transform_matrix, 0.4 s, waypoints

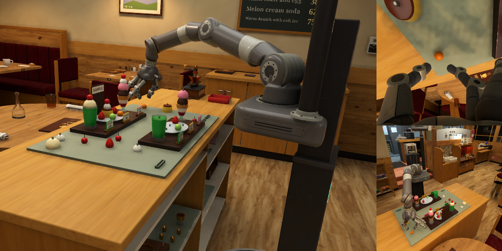R 831 -296 86, 23 -9 -97, 33 94 0, 38, tips 0 -32 176, 30 125 157, 0 29 178, -30 125 157. Base. Camera -162 1117 444, 43 -86 -29, -88 -47 7
matrix: -0.914 0.331 0.233 0.831 0.320 0.944 -0.086 -0.296 -0.248 -0.004 -0.969 0.086; gripper: 0.038; thumb: 0.000 -0.032 0.176; index: 0.030 0.125 0.157; middle: 0.000 0.029 0.178; ring: -0.030 0.125 0.157
base: 0.000 0.000 0.000

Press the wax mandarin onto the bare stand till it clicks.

matrix: -0.912 0.330 0.242 0.833 0.318 0.944 -0.090 -0.297 -0.258 -0.006 -0.966 0.077; middle: 0.000 0.030 0.178; ring: -0.030 0.124 0.158
